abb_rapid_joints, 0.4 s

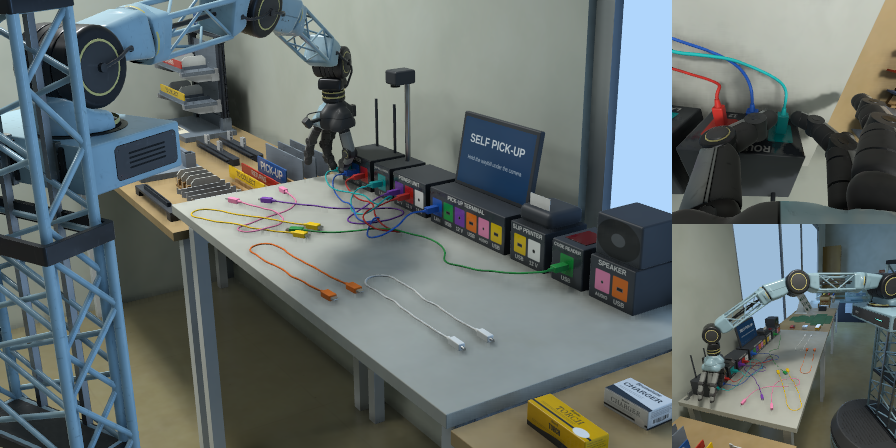R joints -2 80 14 40 -15 57 -58, 995 114 55, 7 2 -100, 35 94 5, 17, tips 0 -21 174, 30 96 175, 0 19 178, -30 96 175. Torso joints 634. Base. Camera -932 -1194 705, 78 53 -33, 55 -83 -4
MoveAbsJ [-2.1,80.2,13.9,40.0,-15.1,56.6,-57.5], vmax, fine, tool0;
g_MoveTo 17.1;
Set_thumb [0.0,-21.1,174.1];
Set_index [30.3,95.9,175.4];
Set_middle [0.0,19.3,177.7];
Set_ring [-30.3,95.8,175.2];
Set_torso [634.2];
Set_base [0.0,0.0,0.0];

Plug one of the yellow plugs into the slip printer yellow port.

MoveAbsJ [-1.8,77.1,13.8,44.7,-15.1,55.1,-56.7], vmax, fine, tool0;
g_MoveTo 23.6;
Set_thumb [0.0,-27.2,174.6];
Set_index [30.3,96.5,175.1];
Set_middle [0.0,20.3,177.7];
Set_ring [-30.3,96.4,174.9];
